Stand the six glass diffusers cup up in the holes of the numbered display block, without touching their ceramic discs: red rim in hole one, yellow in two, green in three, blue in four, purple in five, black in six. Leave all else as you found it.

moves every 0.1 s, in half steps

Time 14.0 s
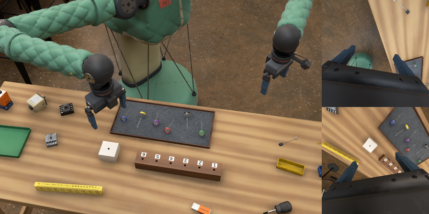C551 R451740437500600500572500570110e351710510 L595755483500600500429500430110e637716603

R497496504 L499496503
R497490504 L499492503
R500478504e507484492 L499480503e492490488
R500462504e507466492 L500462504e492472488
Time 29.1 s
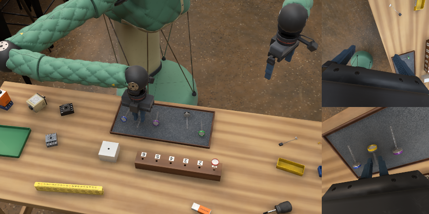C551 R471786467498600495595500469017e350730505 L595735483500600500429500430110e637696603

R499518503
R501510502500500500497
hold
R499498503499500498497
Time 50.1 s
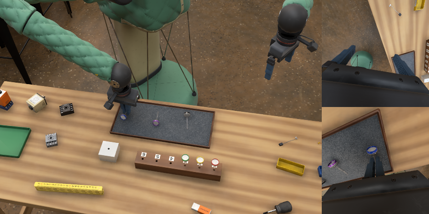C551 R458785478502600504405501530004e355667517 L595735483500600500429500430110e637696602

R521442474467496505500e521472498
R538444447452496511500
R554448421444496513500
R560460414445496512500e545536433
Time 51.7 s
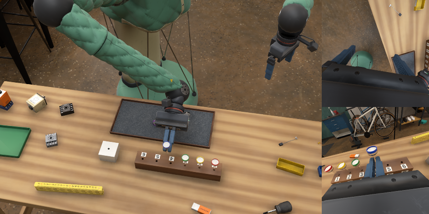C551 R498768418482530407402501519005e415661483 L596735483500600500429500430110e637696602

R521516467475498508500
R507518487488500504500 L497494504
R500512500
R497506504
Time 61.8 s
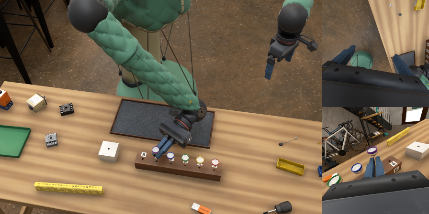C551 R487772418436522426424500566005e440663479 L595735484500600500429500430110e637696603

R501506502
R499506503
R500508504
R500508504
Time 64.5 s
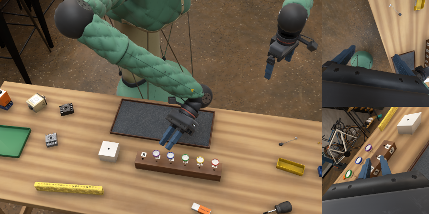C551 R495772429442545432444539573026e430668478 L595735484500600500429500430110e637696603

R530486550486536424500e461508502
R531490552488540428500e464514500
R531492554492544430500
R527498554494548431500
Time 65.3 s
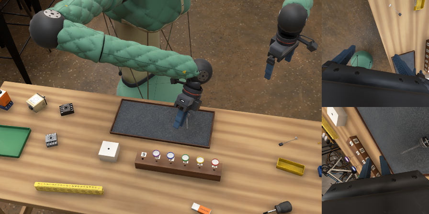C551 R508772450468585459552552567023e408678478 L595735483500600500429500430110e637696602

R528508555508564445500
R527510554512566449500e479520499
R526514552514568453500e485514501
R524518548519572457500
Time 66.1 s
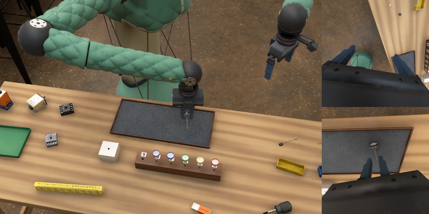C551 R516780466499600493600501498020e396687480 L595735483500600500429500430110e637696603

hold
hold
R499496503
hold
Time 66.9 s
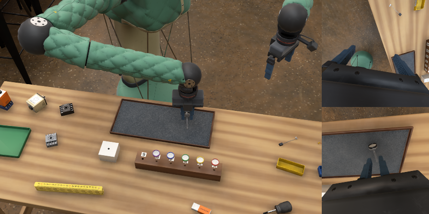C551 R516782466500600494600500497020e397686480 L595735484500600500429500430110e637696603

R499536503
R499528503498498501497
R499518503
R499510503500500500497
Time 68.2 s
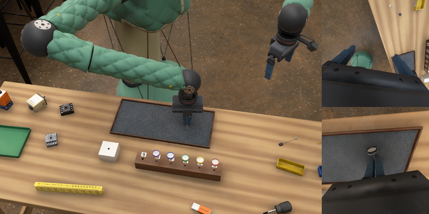C551 R516789466500600494600500497005e399687478 L595735483500600500429500430110e637696603

R499466503498496501500
R497458499489478505500
R490456494482456513500e513482500
R479456481475438522500e514478502
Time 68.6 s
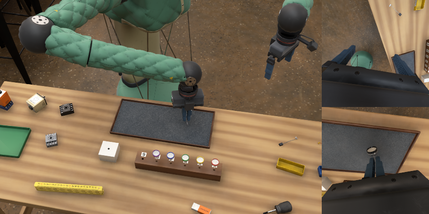C551 R515781464496599485598507519005e398684480 L595735484500600500429500430110e637696603

R470456468471424530500e509474504
R461460459470420538500
R457464454471422541500
R453470452474424547500
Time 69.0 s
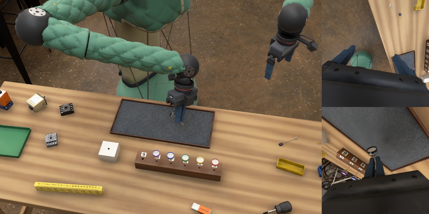C551 R507773455487591460568538563005e396679482 L595735483500600500429500430110e637696602

R452474450477428552500
R452476448478428558500e512472505
R451478446480432562500
R449482447481436565500
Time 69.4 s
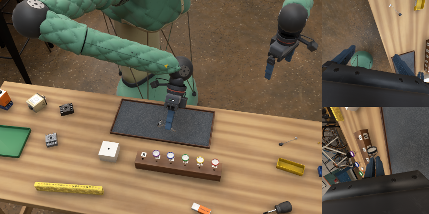C551 R498770445479578441517562576005e395673485 L595735484500600500429500430110e637696603

R449482447483440569500
R449484447484444575500
R449486447486448579500
R450488449488454582500
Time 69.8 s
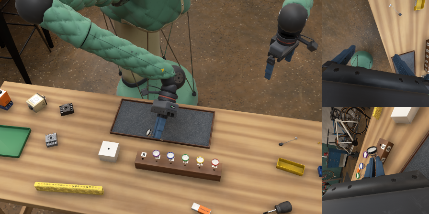C551 R487767432471554421446559561005e401662488 L595735484500600500429500430110e637696603

R450490449489460584500
R452494450490464588500e586466493
R457498454491470585500e559506479
R465506466493478571500e545526473
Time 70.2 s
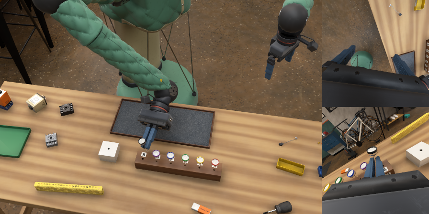C551 R477767422466529411410516540005e414653488 L595735483500600500429500430110e637696602

R476510479495486552500e535532471
R489514492496494529500e518540473
R496516500e501544475
R500512504e502534481
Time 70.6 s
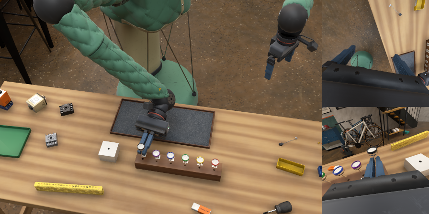C551 R475771420465522409407500536005e416659484 L595735484500600500429500430110e637696603

R502504504 L499496503
hold
hold
hold
R496500502
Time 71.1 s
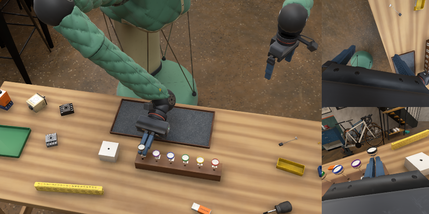C551 R475772420465522409407500536005e416661484 L595735483500600500429500430110e637696603

R496504502
R498508501
R501508502
R499508503
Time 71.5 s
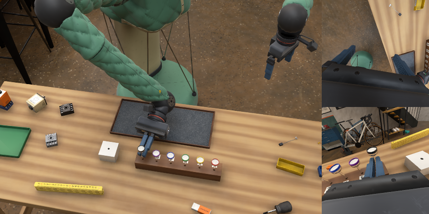C551 R475774420465522409407500536005e416662483 L595735483500600500429500430110e637696602

R499506503
R499502503
hold
hold
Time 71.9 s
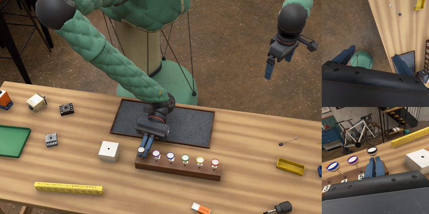C551 R475775420465522409407500536005e417663482 L595735483500600500429500430110e637696602

R501500502
R501506502
R499508503
R499506503500500500521
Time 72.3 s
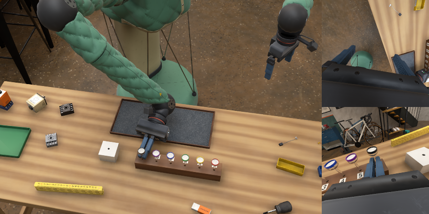C551 R475777420465522409407500536005e417664482 L595735483500600500429500430110e637696602

hold
hold
hold
hold
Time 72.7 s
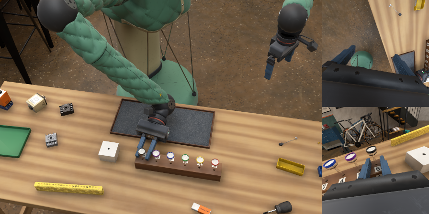C551 R475778420465522409407500536026e418664481 L595735483500600500429500430110e637696602

hold
hold
R500496504
R502496508
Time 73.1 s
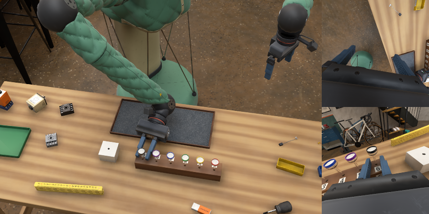C551 R475778420465522409407500536026e418664481 L595735483500600500429500430110e637696602

R506490521
R513482534
R515468544
R518452549
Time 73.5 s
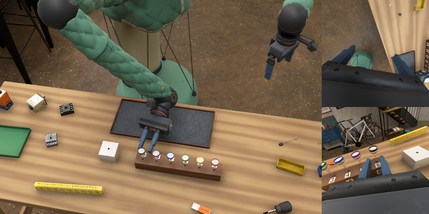C551 R478774427465522409407500536026e418662482 L595735483500600500429500430110e637696603

R517434552
R519418551498500501540
R515410544498500501540
R513406538500500500540
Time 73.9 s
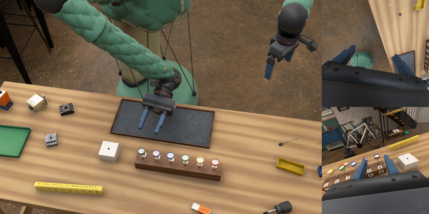C551 R481757436466521409406500535060e415653488 L595735484500600500429500430110e637696602

R508414529500500500530
R506424521
R504454512
hold
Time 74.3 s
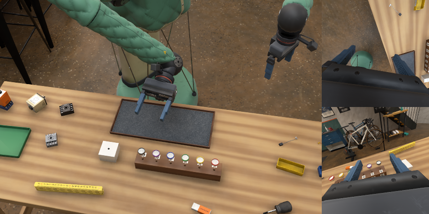C551 R483745440466522409406500535080e410645495 L595735484500600500429500430110e637696602

R501496502
hold
L500496504
hold
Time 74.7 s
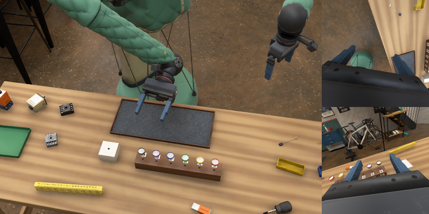C551 R483745440465521409406500535080e410645495 L595735483500600500429500430110e637696602

hold
hold
hold
hold
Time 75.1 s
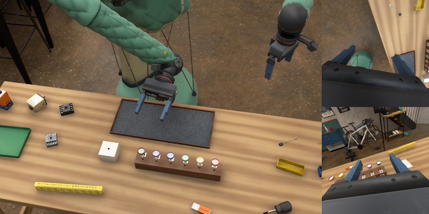C551 R483745440465521409406500535080e411645495 L595735483500600500429500430110e637696602

hold
hold
hold
hold
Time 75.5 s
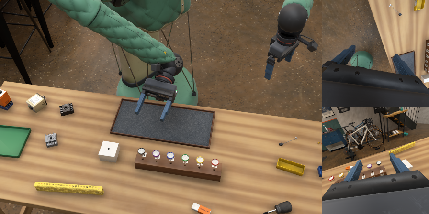C551 R483745440465521409406500535080e411645495 L595735483500600500429500430110e637696602

done
